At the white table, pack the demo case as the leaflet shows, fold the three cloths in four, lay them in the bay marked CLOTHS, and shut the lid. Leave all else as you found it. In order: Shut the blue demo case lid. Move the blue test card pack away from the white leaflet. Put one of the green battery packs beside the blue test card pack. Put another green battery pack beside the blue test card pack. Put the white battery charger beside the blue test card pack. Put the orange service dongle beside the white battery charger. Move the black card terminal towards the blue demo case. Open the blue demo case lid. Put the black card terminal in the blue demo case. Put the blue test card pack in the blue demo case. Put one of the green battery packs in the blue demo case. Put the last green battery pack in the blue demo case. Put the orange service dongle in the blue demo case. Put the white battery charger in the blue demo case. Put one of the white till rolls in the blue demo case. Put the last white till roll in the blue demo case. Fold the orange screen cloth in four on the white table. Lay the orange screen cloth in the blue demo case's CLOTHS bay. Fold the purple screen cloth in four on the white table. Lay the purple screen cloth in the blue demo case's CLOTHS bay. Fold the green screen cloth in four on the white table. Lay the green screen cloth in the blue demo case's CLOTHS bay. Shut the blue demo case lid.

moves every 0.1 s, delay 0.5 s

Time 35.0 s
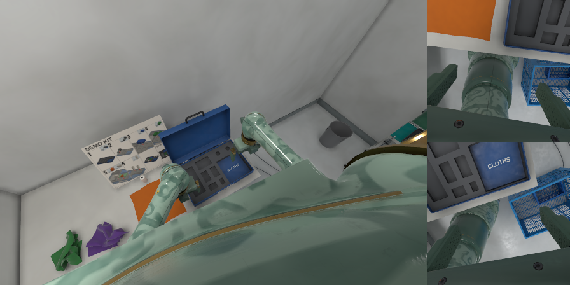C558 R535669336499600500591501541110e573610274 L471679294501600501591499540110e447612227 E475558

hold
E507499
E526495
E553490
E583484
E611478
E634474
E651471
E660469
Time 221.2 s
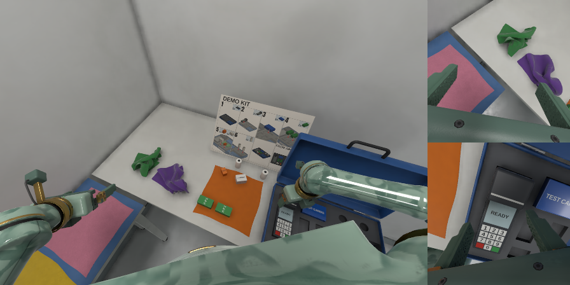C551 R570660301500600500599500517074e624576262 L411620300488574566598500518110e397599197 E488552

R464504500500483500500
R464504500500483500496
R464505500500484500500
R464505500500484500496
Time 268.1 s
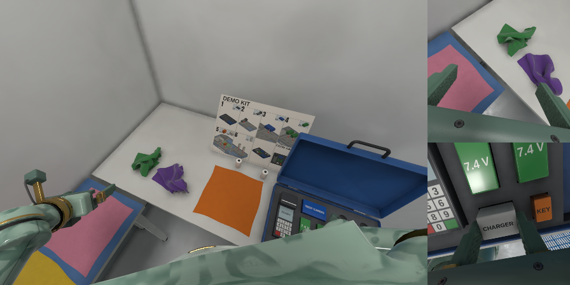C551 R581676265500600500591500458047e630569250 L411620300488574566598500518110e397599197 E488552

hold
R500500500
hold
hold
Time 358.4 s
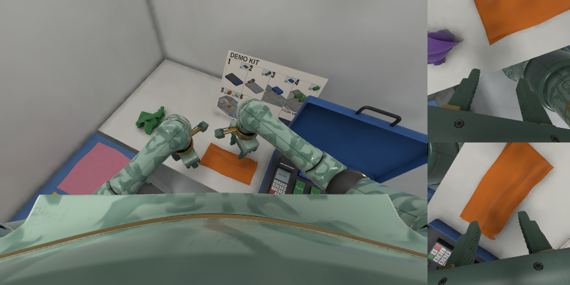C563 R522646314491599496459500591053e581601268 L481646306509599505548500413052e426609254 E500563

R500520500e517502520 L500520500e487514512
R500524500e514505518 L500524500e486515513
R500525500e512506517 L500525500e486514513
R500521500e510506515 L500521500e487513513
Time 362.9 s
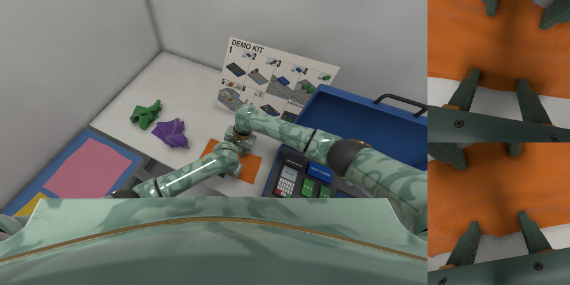C563 R523667320492598484411500546053e580591284 L514666302508598515588500453052e445608260 E500563

R503501506 L501504505
R503501505501500500503 L501504505
R502501503
R502501501500500500500
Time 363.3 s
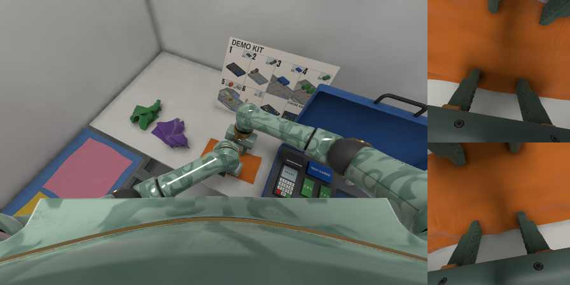C563 R524667322492598484411500546050e580591284 L515666303508599515588500453052e446608261 E500563

R501501501500500500497
hold
hold
hold
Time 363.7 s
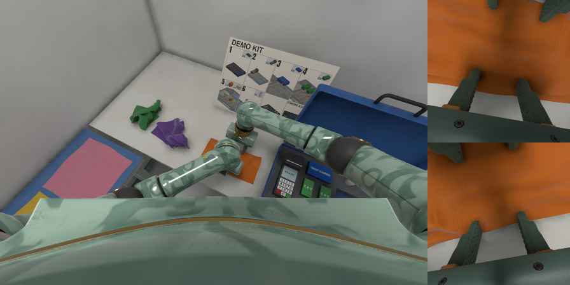C563 R525667324492598485411500546053e580590285 L515666304508599515588500453052e447607262 E500563

R500497501 L499499502
R500494500 L499495501
R499495498500500500503 L497495496
R498497496 L495497490
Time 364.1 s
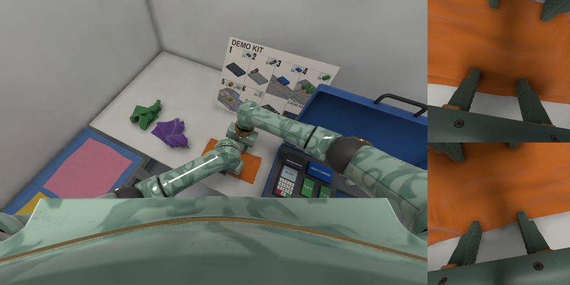C563 R525667324492599485411500546050e580590285 L515666304508599515588500453052e447607262 E500563

R498500496 L496500491
R499504498 L498504495e496500500
R500506499 L499506499
R500505499 L499505500
R500503500500500500497 L500503499
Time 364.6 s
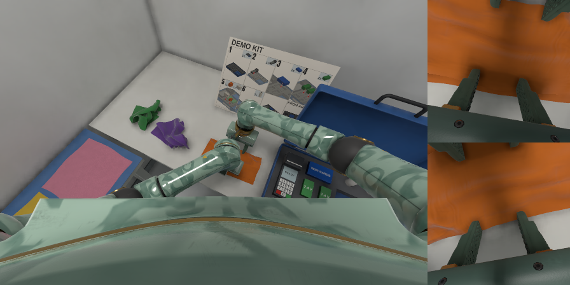C563 R525665324492598485411500546053e580590284 L514665303508598515588500453052e446608260 E500563

hold
hold
hold
R500502499
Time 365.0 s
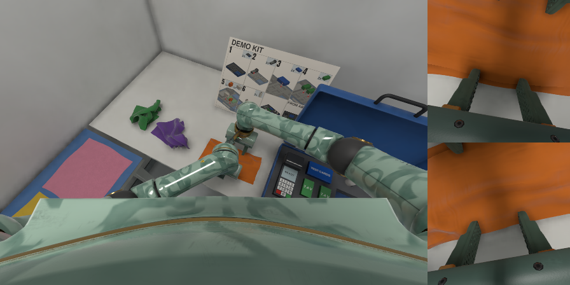C563 R525667323492598485411500546053e580590284 L513666301508598516588500453052e444608259 E500563

hold
hold
R500502499500500501495 L500502499500500500494
hold
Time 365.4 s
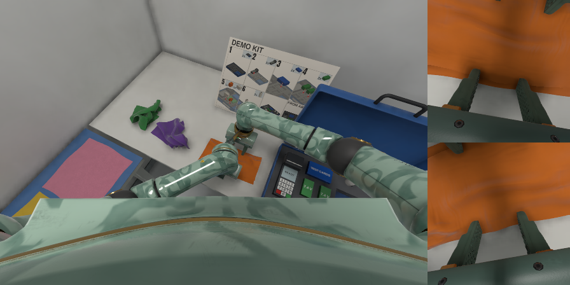C563 R525667323492599485411500546050e580590284 L513666301508598516588500453052e444608260 E500563

L499502500500500501497
R499502500500500500497
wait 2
R499502500500500501495 L499502500500500501495
hold
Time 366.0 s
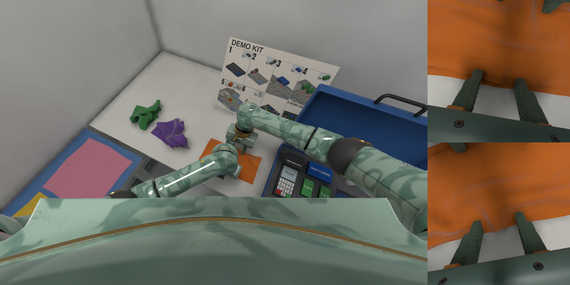C563 R525667323492599485411500546046e580590284 L514666301509598516588500453043e444608260 E500563

L498502500500500500497
hold
hold
R499502500500500500493 L499502500500500501496
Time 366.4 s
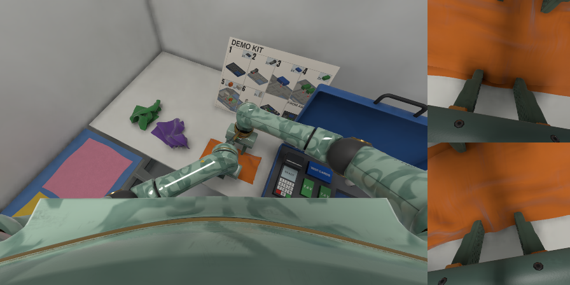C563 R525667323492599485411500546043e580590284 L514666301509598516588500453043e444608260 E500563

hold
R499502500500500501497 L499502500500500501497
hold
hold
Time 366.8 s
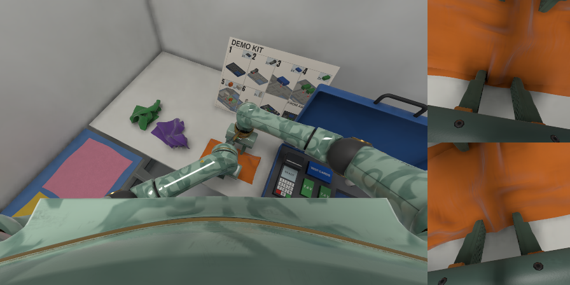C563 R525667323492599485411500546039e580590284 L514666301509598516588499453036e444608260 E500563

R500502499500500500495 L498502501500500500495
hold
R499502500499500501497 L498502501500500501497
hold
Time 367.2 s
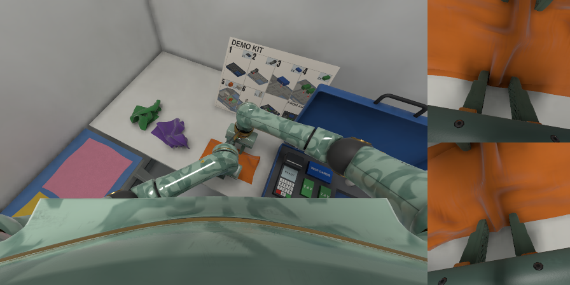C563 R525667323492599485411500546030e580590284 L514666301508598516588500453030e444608260 E500563

hold
hold
R499502500500501500495 L499502500500500500495
hold
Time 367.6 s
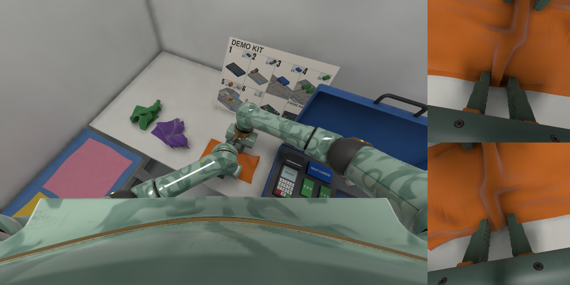C563 R525667323492599485411500546025e580590284 L514666301509598516588499453025e444608260 E500563

R499502500500500501497
hold
R500502500500500500494 L499502500500500501493
hold
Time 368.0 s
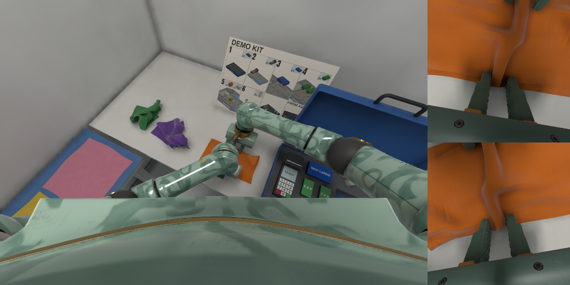C563 R525667323492598484411500546018e580590284 L514666301509598515588500453018e444608260 E500563

R499502500 L499502500500500500497
hold
R499502500500500501494 L499502500500500500495
R499502500500500501494 L499502500500500501495
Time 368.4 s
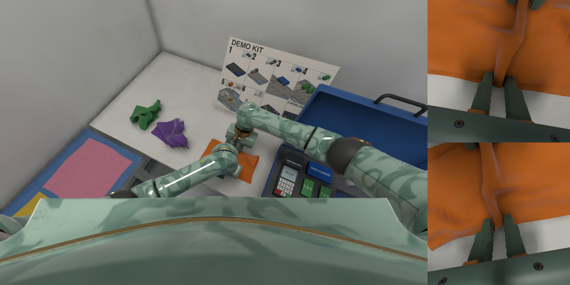C563 R525667323492598484412500547011e580590284 L513666301509598516588500453012e444608260 E500563

hold
hold
hold
hold
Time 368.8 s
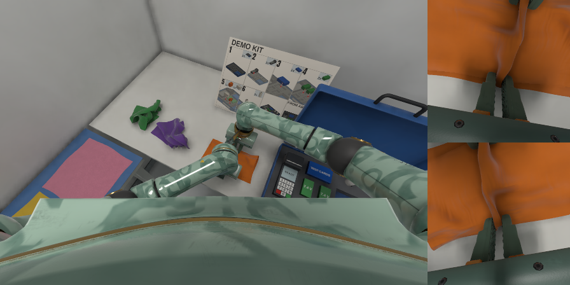C563 R525667323492598484412500547011e579590284 L513666301509598516588500453011e444608260 E500563

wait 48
R500501500 L499501500
R500499500 L499499500
R500496500 L499496500
R500492500 L499493499
R500490500 L500490499
R500490500 L500490500
R500490500 L500490500
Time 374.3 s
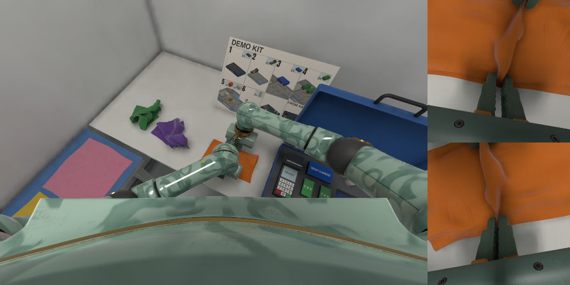C563 R525667323492598484412500547003e580590284 L513666301508598516588500453009e444608260 E500563

R500490500 L500490500
R500490500 L500490500
R500490500 L500490499
R500490500 L500490499
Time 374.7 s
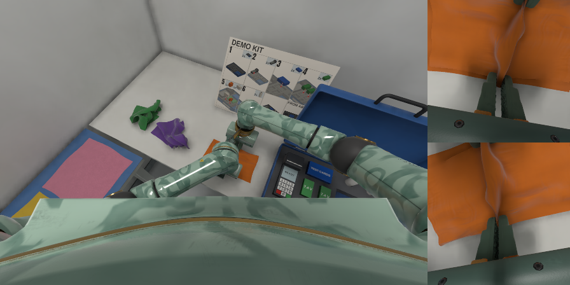C563 R525664323491598484412500547003e581590284 L513663301508598516588500453009e444608259 E500563

R500490500 L500490499
R500490500 L500491499
R500491500 L500492500
R500494500 L501494500
